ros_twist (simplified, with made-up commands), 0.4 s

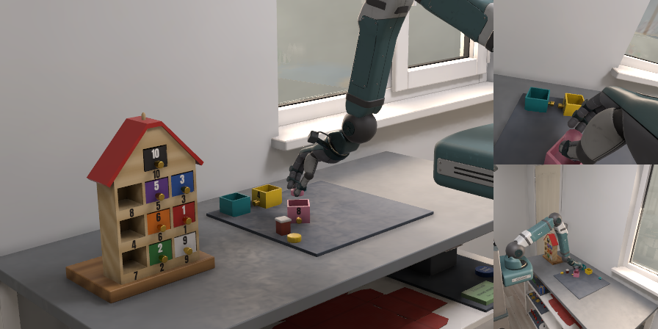R 629 80 87, 26 37 -89, 92 -39 10, 23, tips 16 29 124, 21 65 124, 4 68 125. Base. Camera -755 1270 638, 77 -58 -26, -61 -79 -3

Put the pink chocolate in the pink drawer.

twist: {linear: {x: -0.005, y: -0.005, z: -0.014}, angular: {x: -0.01, y: 0.00, z: -0.01}}
gripper: {position: 0.008}
thumb: {thumb_x: 0.000, thumb_y: 0.000, thumb_z: 0.000}
index: {index_x: 0.000, index_y: 0.000, index_z: 0.000}
middle: {middle_x: 0.000, middle_y: 0.000, middle_z: 0.000}
cmd_vel: {linear: {x: 0.000, y: 0.000}, angular: {z: 0.000}}
